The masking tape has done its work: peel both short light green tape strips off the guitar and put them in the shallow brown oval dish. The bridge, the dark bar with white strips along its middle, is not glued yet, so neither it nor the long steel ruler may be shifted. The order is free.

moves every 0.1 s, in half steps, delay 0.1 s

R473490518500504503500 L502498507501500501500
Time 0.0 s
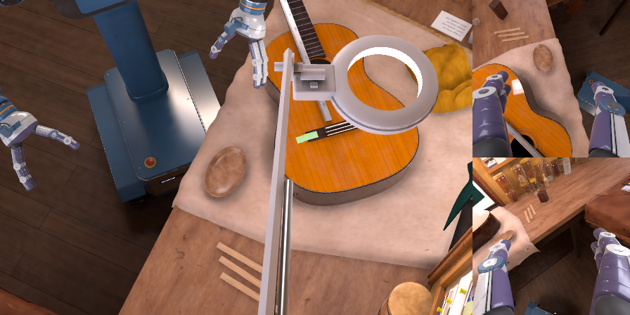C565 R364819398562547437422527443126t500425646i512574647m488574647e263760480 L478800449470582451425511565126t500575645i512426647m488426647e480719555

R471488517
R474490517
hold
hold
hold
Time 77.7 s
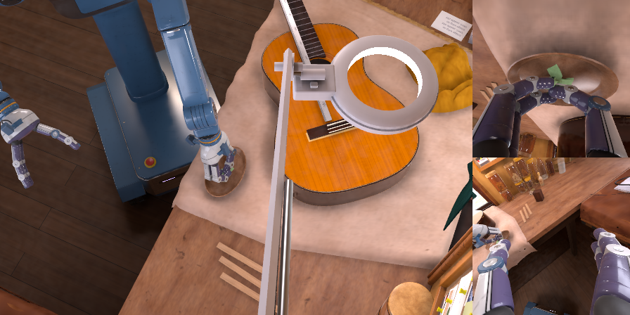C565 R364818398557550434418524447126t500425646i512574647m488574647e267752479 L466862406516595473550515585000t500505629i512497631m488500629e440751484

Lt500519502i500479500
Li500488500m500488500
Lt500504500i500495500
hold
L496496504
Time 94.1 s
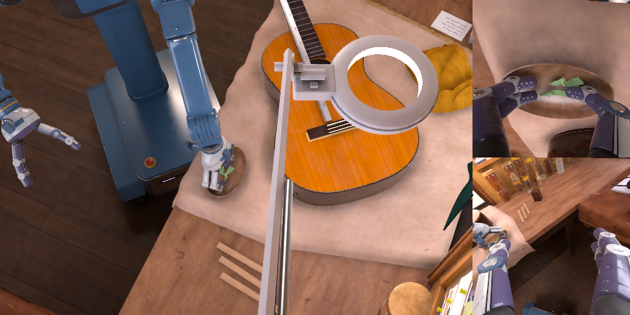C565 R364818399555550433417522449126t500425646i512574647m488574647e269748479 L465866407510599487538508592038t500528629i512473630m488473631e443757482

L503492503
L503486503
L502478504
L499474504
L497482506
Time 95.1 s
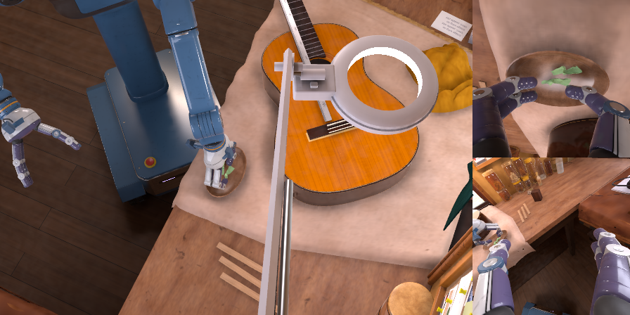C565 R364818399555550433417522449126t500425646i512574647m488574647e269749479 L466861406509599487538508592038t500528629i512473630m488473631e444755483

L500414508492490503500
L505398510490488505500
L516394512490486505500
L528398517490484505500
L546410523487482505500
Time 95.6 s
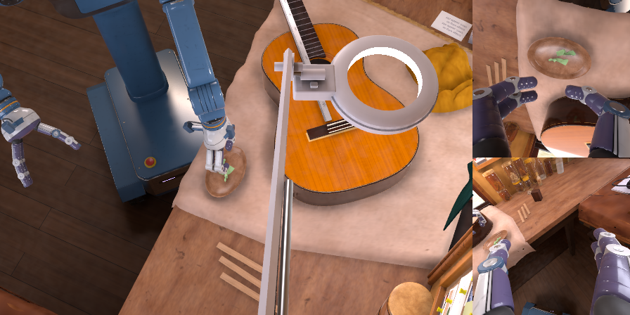C565 R364818399555550433417522449126t500425646i512574647m488574647e269749479 L469837407509598480527517595038t500528629i512473630m488473631e442740491

L562422529485480505500
L580442537486482506500
L588460542487482505500
L596476543489484503500
L598486543490484502500
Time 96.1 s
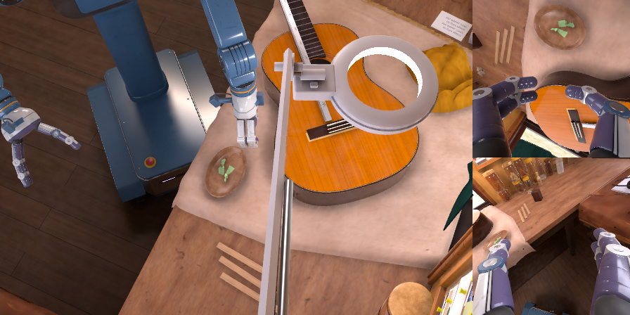C565 R364818399555550433417522449126t500425646i512574647m488574647e269749479 L489821415508595469510531595038t500528629i512473630m488473631e455728504

L600494545490484502500
L601500546492484500500
L603504547492484500500
L602508549492484500500
L600512550492484500500
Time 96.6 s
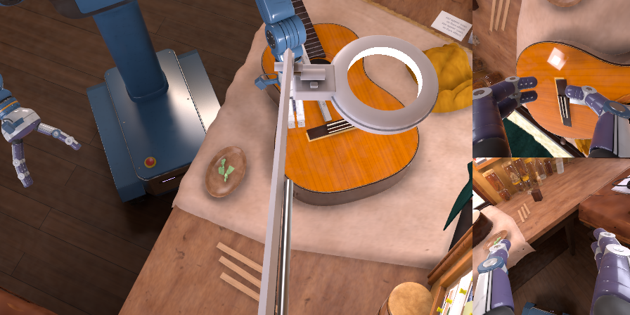C565 R364818399555550433417522449126t500425646i512574647m488574647e269749479 L516821425509592461496539592038t500528629i512473630m488473631e477729518

L599516549490484502500
L594524548490482502500
L584530547490482502500
L560528535490482502500
L532526524493486502500
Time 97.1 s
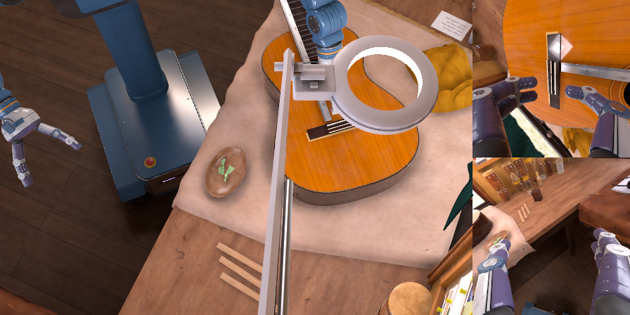C565 R364818399555550433417522449126t500425646i512574647m488574647e269749479 L540827435511588453482548586038t500528629i512473630m488473631e494738529

L511512515497492500500
hold
hold
L498498511
Lt500498505i500507503m500507503
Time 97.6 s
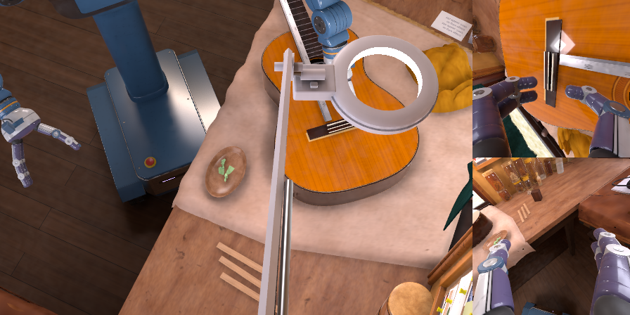C565 R364818399555550433417522449126t500425646i512574647m488574647e269748479 L542830436512587452477550584038t500528629i512473630m488473631e497741531

Lt500489504i500503504m500503504
Lt500490504
Lt500487502i500497504m500497504
Lt500486500i500496504m500496504
Lt500486499i500496504m500496504
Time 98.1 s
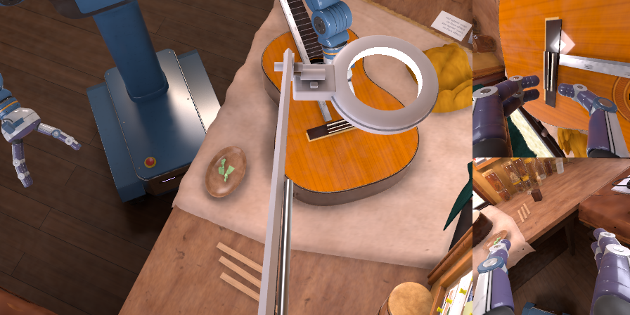C565 R364818399555550433417522449126t500425646i512574647m488574647e269748479 L542830436513587452477550584025t500516635i512475636m488474636e497741531

Lt500486498i500496504m500496504
Lt500486497i500496503m500495503
Lt500490498i500495503m500495503
Lt500494499i500495503m500495503
Lt500498501i500495503m500495503
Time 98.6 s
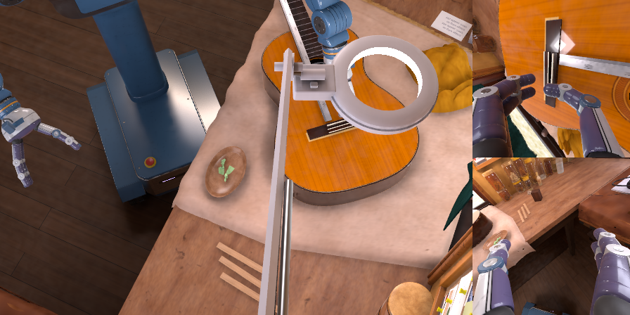C565 R364818399555550433417522449126t500425646i512574647m488574647e269748479 L542830436512587452477550584012t500497632i512468641m488467641e497741531

Lt500500502i500495503m500495503
Lt500502504i500495502m500495502
L501500511t500504506i500495502m500495502
L501516511t500505507i500495502m500494502
L499532513t500504506i500495502
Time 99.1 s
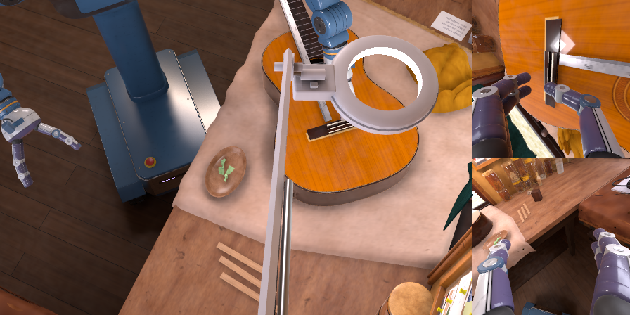C565 R364818399555550433417522449126t500425646i512574647m488574647e269748478 L542830436512587452477550584022t500499638i512460645m488459645e497741531

L498536511
L499528510t500501501
L498514511
hold
hold
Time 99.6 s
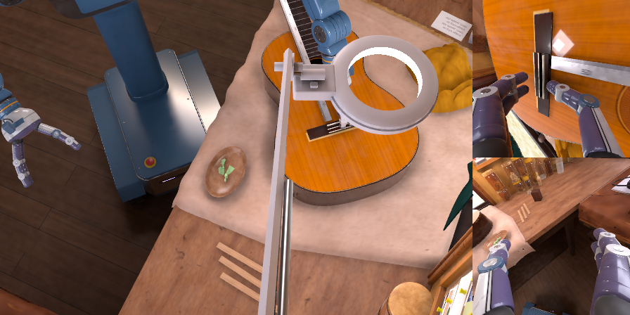C565 R364818399555550433417522449126t500425646i512574647m488574647e269748479 L542838435512587452477550584029t500502642i512456647m488456647e498744528

L499496513
hold
hold
L498502509
L497506506
L499504504
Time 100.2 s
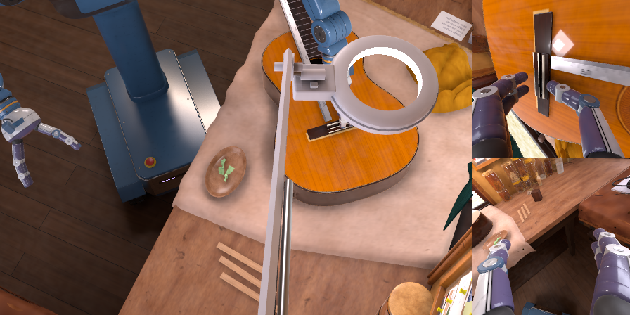C565 R364818399555550433417522449126t500425646i512574647m488574647e269748479 L542838435512587452477550584029t500502642i512456647m488456647e498744528

L500500503
L502496504
L500496506
L500496506
L500498506
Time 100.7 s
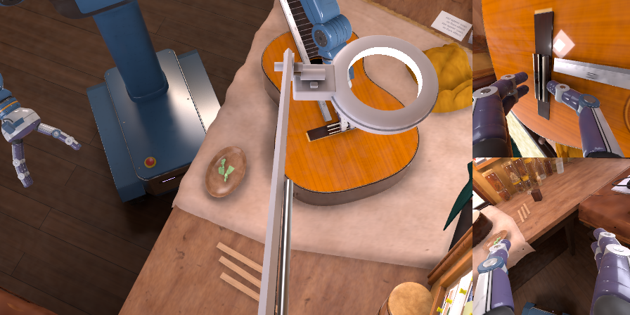C565 R364818399555550433417522449126t500425646i512574647m488574647e269748479 L543839433512587452477550584029t500502642i512456647m488456647e497745526

hold
hold
hold
L501496511
hold
L499492516
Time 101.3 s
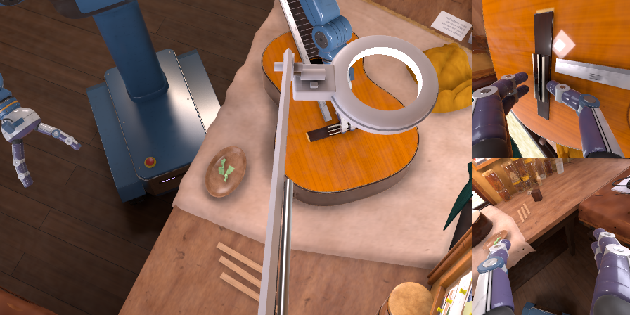C565 R364818399555550433417522449126t500425646i512574647m488574647e269748478 L543839433512587452477550584029t500502642i512456647m488456647e497745525

L504488520
L521484524
L540482528
L565484526501498499500
L583490521
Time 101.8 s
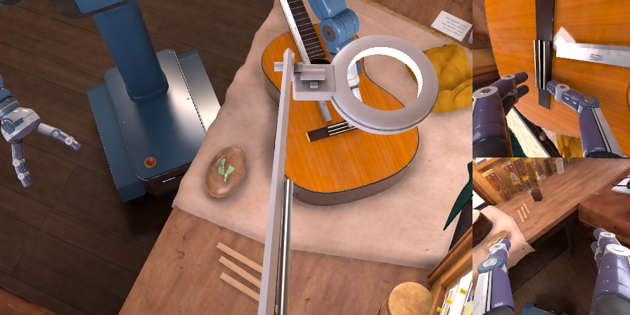C565 R364818399555550433417522449126t500425646i512574647m488574647e269749479 L549836436512587452477550584029t500502642i512456647m488456647e499746527

L588498513
L578504503
L552508499
L521510500
L502506504
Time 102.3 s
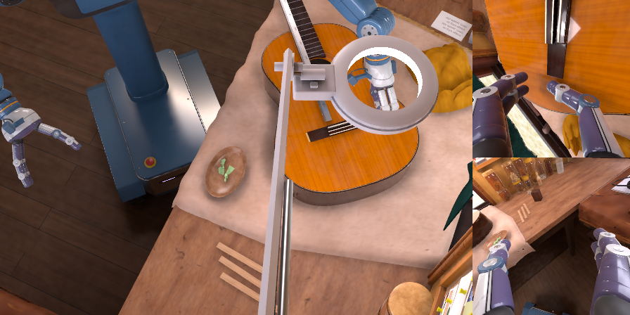C565 R364818399555550433417522449126t500425646i512574647m488574647e269749479 L568838435512587452478549584029t500502642i512456647m488456647e502759520

R474490514 L490502508
L488500511
L488498513
L488498513
L491498513
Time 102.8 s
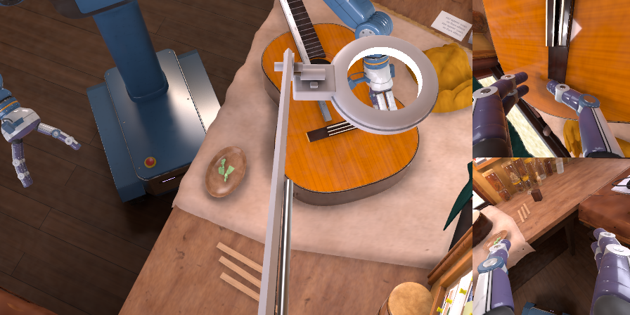C565 R364818399555550433417522449126t500425646i512574647m488574647e269749479 L567839433513587452478550584029t500502642i512456647m488456647e501761518

L492498512
L493496510500498500500t500501501
Lt500501500
hold
hold
hold
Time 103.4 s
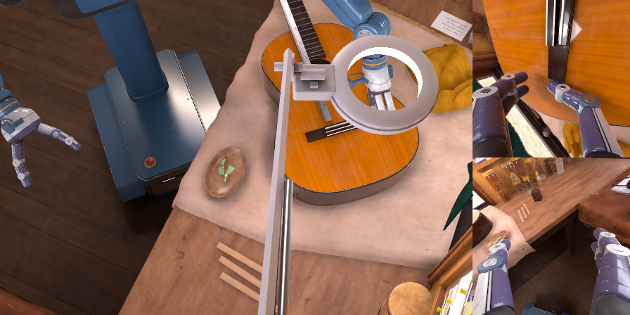C565 R364818399555550433417522449126t500425646i512574647m488574647e269749479 L566839433513587452477550584029t500502642i512456647m488456647e501760518

L499494516
L504492517
L505482518t500499500
L504472520
L500456524
L496446529
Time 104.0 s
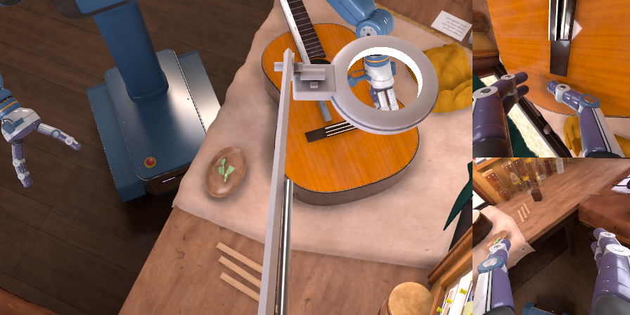C565 R364818399555550433417522449126t500425646i512574647m488574647e269749479 L568836434513587452477550584029t500502642i512456647m488456647e501759519

L494460524
hold
hold
hold
hold
